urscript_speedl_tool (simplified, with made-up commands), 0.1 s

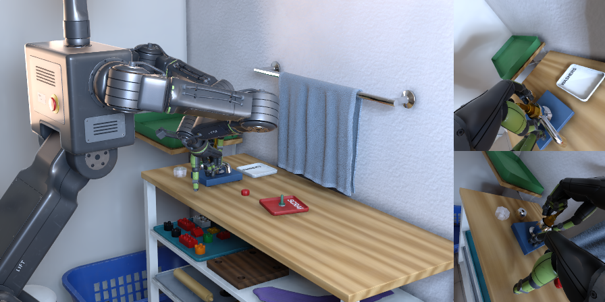R -71 649 1946, 3 100 9, 36 -9 93, 92, tips 15 -7 124, 24 101 125, 7 100 125, -10 40 66, -22 39 60. L -31 579 2044, 0 100 1, 26 1 -97, 39, tips 15 -20 124, 24 -74 125, 6 -74 125, -10 -40 66, -22 -39 60. Base. Camera 681, 0 28 96, 100 0 0

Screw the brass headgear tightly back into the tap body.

right: speedl(in_tool([0.004, 0.000, -0.001, 0.00, 0.00, 0.00]), a=5)
right: rq_move(49)
right: set_thumb([0.000, 0.000, 0.000])
right: set_index([0.000, 0.000, 0.000])
right: set_middle([0.000, 0.000, 0.000])
right: set_ring([0.000, 0.000, 0.000])
right: set_little([0.000, 0.000, 0.000])
left: speedl(in_tool([-0.002, -0.003, 0.000, 0.00, 0.00, 0.00]), a=5)
left: rq_move(151)
left: set_thumb([0.000, 0.000, 0.000])
left: set_index([0.000, 0.000, 0.000])
left: set_middle([0.000, 0.000, 0.000])
left: set_ring([0.000, 0.000, 0.000])
left: set_little([0.000, 0.000, 0.000])
set_base([0.000, 0.000, 0.00])
